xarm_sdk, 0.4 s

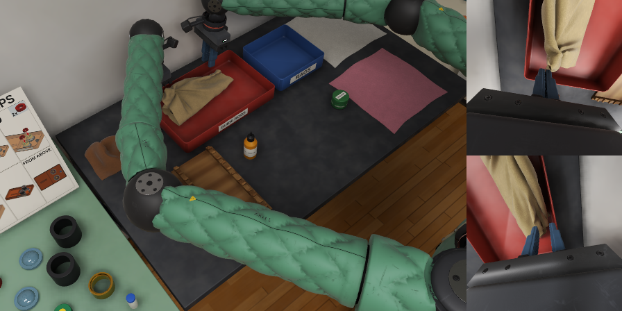R 1009 62 84, 2 18 -98, 100 0 2, 22. L 988 260 82, 0 0 -100, -100 0 0, 1. Base. Camera 106 683 1091, 46 -37 -81, -62 -78 0
right.set_servo_cartesian([1008.9, 62.0, 84.1, 178.9, -10.3, 90.3])
right.set_gripper_position(169)
left.set_servo_cartesian([988.1, 259.5, 82.5, 179.9, -0.1, -89.7])
left.set_gripper_position(10)
base.move(0.0, 0.0, 0.0)

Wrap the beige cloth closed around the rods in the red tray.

right.set_servo_cartesian([1011.3, 63.2, 84.2, 179.8, -10.0, 90.2])
left.set_servo_cartesian([987.9, 259.1, 82.2, 180.0, -0.1, -89.7])
left.set_gripper_position(24)
base.move(0.1, 0.0, 0.0)
